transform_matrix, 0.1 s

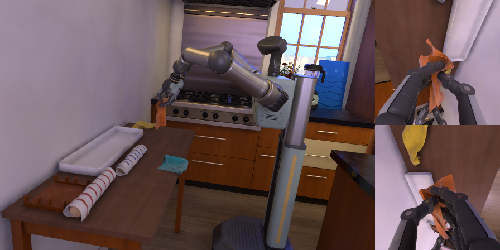R 651 -55 247, 38 19 -91, -93 7 -37, 0, tips 0 -7 145, 23 -5 144, 0 8 150, -23 -2 146. L 647 103 250, 39 -19 -90, 92 7 38, 0, tips 0 8 145, 23 5 144, 0 -9 149, -23 -23 145. Base. Camera 324 1575 545, 11 -96 -27, -99 -14 8
right matrix: 0.005 -0.927 0.376 0.651 -0.980 0.071 0.187 -0.055 -0.200 -0.369 -0.908 0.247; gripper: 0.000; thumb: 0.000 -0.007 0.145; index: 0.023 -0.005 0.144; middle: 0.000 0.008 0.150; ring: -0.023 -0.002 0.146
left matrix: 0.010 0.922 0.386 0.647 0.979 0.071 -0.192 0.103 -0.205 0.380 -0.902 0.250; gripper: 0.000; thumb: 0.000 0.008 0.145; index: 0.023 0.005 0.144; middle: 0.000 -0.009 0.149; ring: -0.023 -0.023 0.145
base: 0.000 0.000 0.000

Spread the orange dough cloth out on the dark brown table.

right matrix: -0.001 -0.921 0.389 0.678 -0.981 0.077 0.178 -0.061 -0.194 -0.382 -0.904 0.236; thumb: 0.000 0.004 0.139; index: 0.023 -0.004 0.144; middle: 0.000 -0.005 0.144; ring: -0.023 -0.005 0.144
left matrix: 0.009 0.916 0.401 0.674 0.981 0.070 -0.183 0.099 -0.196 0.395 -0.898 0.236; thumb: 0.000 -0.002 0.139; middle: 0.000 0.004 0.143
